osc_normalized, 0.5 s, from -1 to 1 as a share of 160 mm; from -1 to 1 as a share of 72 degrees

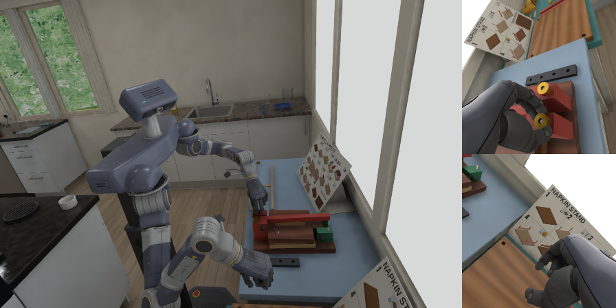R 414 -358 242, 0 0 -100, 99 17 0, 18, tips 15 24 125, 16 69 125, 7 44 74, -10 40 66, -22 39 59. L 376 96 139, -1 1 -100, -48 88 1, 17, tips 19 -34 124, 24 -67 125, 6 -66 125, -10 -40 63, -21 -39 57. Base. Camera 487 -847 887, -18 88 -43, 98 13 -13

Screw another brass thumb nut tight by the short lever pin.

[0.003, -0.001, -0.001, 0.000, 0.000, 0.000, 0.63, 0.000, 0.000, 0.000, 0.000, 0.000, 0.000, 0.000, 0.000, 0.000, 0.000, 0.000, 0.000, 0.000, 0.000, 0.000, 0.017, -0.005, 0.005, -0.007, 0.000, -0.790, 0.96, -0.030, 0.004, 0.004, 0.000, 0.000, 0.000, -0.002, 0.007, -0.006, 0.002, -0.005, -0.024, -0.003, -0.001, -0.020, 0.000, 0.000, 0.000]
